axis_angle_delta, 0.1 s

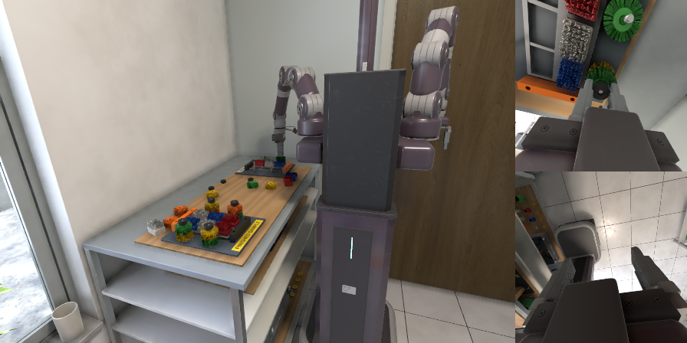R 307 -277 191, 0 0 -100, 0 -100 0, 94. L 433 448 88, 0 0 -100, 99 14 -1, 28. Base. Camera -1042 -30 494, 87 37 -31, 38 -92 -5

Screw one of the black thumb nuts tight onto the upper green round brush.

right position: 0.0 0.0 0.0
left position: 0.0 0.0 0.0; rotation: -0.02 -0.02 -1.00 26.5; gripper: 0.0
base: 0.0 0.0 0.0
